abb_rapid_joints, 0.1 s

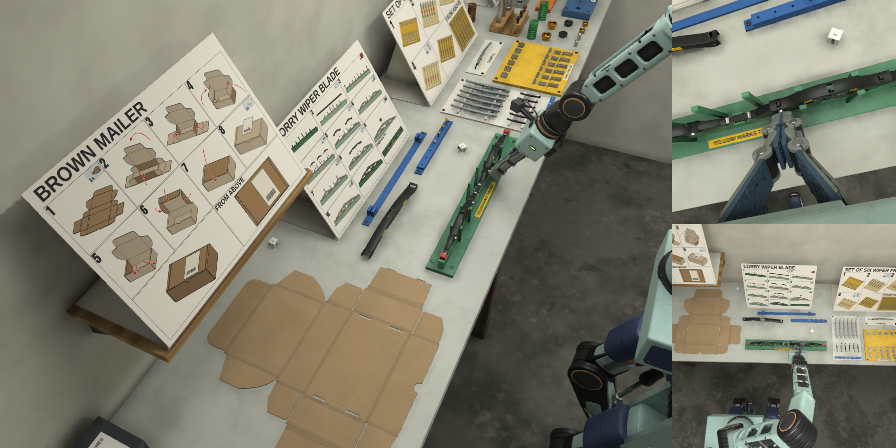R joints 75 42 39 121 -42 4 -6, 467 -273 905, 49 0 -87, -1 -100 -1, 0. Torso joints 400. Base. Camera 257 858 1926, 35 -58 -73, -89 -45 -7
MoveAbsJ [75.3,41.6,39.1,121.5,-42.4,4.4,-6.5], vmax, fine, tool0;
g_MoveTo 0.0;
Set_torso [400.1];
Set_base [0.0,0.0,0.0];

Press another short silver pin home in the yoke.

MoveAbsJ [74.4,42.0,38.6,120.8,-42.4,3.7,-6.3], vmax, fine, tool0;
g_MoveTo 0.1;
